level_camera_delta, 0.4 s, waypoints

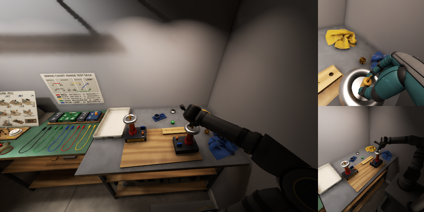R 202 448 455, -18 92 35, 95 7 32, 11, tips 13 23 104, 13 54 105, 6 38 52. Base. Head -3 34. Camera 1512, 0 56 83, 100 0 0

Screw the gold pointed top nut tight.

R501499501481427497502t500498500i499503500m500499507 B500500500 E499500
